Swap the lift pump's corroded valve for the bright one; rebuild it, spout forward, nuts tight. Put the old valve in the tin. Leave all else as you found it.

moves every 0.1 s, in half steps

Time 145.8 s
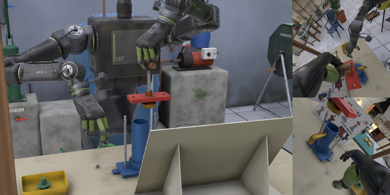C517 R458619535500600500561500421074t515502624i524592626m506592625r490540566l479540559e374578584 L501562538508599507587490549000t515459623i524447624m505450623r490457556l478458551e554531609

L465526489499494498500
L478520494
L489512497
L496508502
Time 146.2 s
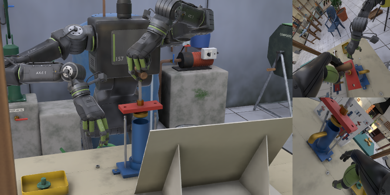C517 R458620535500600500561500421074t515502624i524592626m506592625r490540566l479540559e374578584 L495569535509599507585489551000t515459623i524447624m505450623r490457556l478458551e550534606

R502498504 L498502505
L501498506500498500500
hold
L500492504
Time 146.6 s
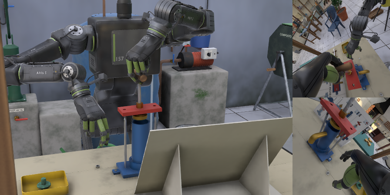C517 R458620535500600500561500421074t515502624i524592626m506592625r490540566l479540559e374578584 L495570535509599507585489552000t515459623i524447624m505450623r490457556l478458551e551535606

hold
hold
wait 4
L503490505
hold
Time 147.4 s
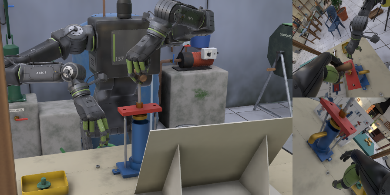C517 R458620535500600500561500421074t515502624i524592626m506592625r490540566l479540559e374578584 L495570535508599507585489552000t515459623i524447624m505450623r490457556l478458551e551535606

L503490505
hold
hold
L502494504500502500500
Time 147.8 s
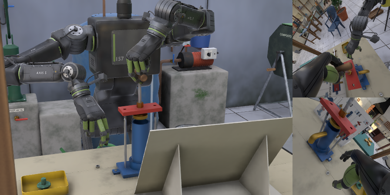C517 R458620535500600500561500421074t515502624i524592626m506592625r490540566l479540559e374578584 L496570535509599507585489552000t515459623i524447624m505450623r490457556l478458551e551535606

L504494503
L504496503
L505496504501500502500
L505496504
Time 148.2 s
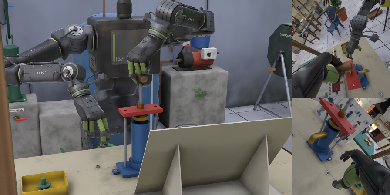C517 R458620535500600500561500421074t515502624i524592626m506592625r490540566l479540559e374578584 L496571535508599508585489551000t515459623i524447624m505450623r490457556l478458551e551535606

L505494502501502502500
L504494503501502502500
L502496504
L502498504
